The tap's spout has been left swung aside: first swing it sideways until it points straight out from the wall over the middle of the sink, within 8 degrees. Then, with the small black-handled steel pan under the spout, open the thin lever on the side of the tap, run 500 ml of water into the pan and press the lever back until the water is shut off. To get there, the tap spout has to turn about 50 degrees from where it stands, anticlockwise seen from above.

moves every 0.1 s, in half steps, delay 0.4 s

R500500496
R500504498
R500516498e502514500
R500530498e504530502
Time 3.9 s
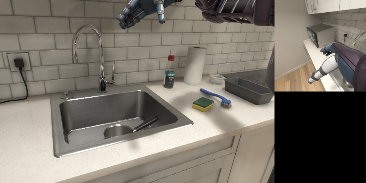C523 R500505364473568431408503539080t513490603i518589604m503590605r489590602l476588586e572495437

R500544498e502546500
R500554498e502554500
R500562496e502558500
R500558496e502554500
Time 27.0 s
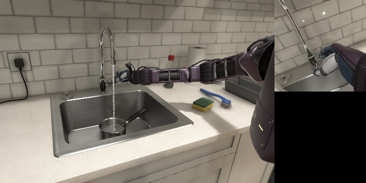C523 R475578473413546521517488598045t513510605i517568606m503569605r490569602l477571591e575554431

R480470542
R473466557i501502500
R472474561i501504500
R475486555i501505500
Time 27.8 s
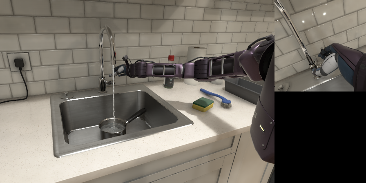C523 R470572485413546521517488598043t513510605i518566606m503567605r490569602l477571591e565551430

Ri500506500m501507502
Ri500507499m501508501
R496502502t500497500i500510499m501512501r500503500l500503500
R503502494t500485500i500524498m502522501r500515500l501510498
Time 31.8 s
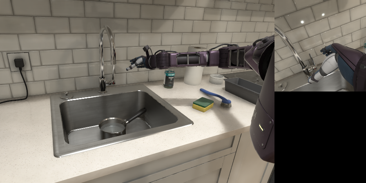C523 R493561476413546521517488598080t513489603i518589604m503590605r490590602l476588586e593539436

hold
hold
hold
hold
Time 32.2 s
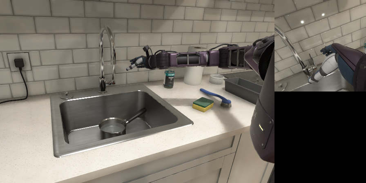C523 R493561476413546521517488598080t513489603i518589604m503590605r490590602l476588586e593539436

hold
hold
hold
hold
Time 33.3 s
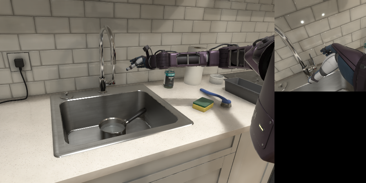C523 R493561476413546521517488598080t513489603i518589604m503590605r490590602l476588586e593539436

done
